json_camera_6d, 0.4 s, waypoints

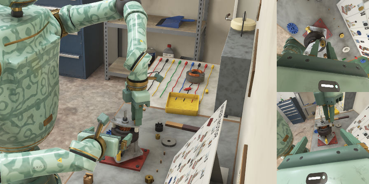R -84 127 1116, 26 -16 95, 96 15 -23, 110. L -6 91 1239, -2 89 46, 35 43 -83, 25. Base. Camera 823, 2 -89 -46
{"right": {"position": [-0.084, 0.127, 1.116], "rotation": [0.104, -0.977, -0.187, 0.961, 0.147, -0.234], "gripper": 0.110}, "left": {"position": [-0.006, 0.091, 1.239], "rotation": [0.937, -0.145, 0.318, 0.350, 0.434, -0.830], "gripper": 0.025}, "base": [0.000, 0.000, 0.000]}

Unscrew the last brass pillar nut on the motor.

{"right": {"position": [-0.084, 0.127, 1.116], "rotation": [0.110, -0.976, -0.188, 0.961, 0.153, -0.231], "gripper": 0.110}, "left": {"position": [-0.006, 0.091, 1.239], "rotation": [0.885, 0.232, -0.404, -0.465, 0.395, -0.792], "gripper": 0.025}, "base": [0.000, 0.001, 0.000]}
